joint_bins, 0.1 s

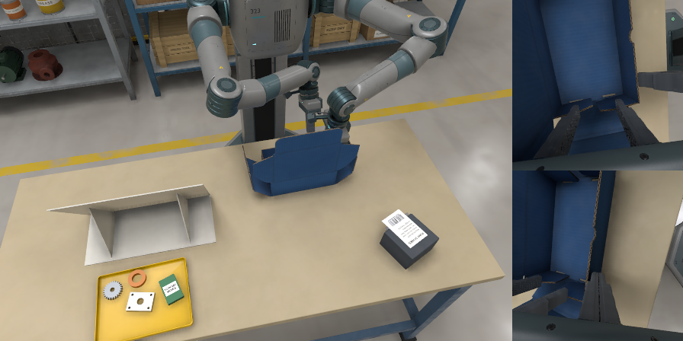R joints 84 2 -104 121 -124 94 31, 465 82 65, 42 1 -91, -91 -1 -42, 0. L joints 96 29 -109 104 96 -75 -17, 558 121 85, -10 0 -100, -100 -1 10, 65. Torso joints 697. Base. Camera 1367 -257 1068, -62 9 -78, 18 98 -4

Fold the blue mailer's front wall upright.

128 128 128 128 128 128 128 10 128 129 127 133 121 130 134 131 128 128 128 128
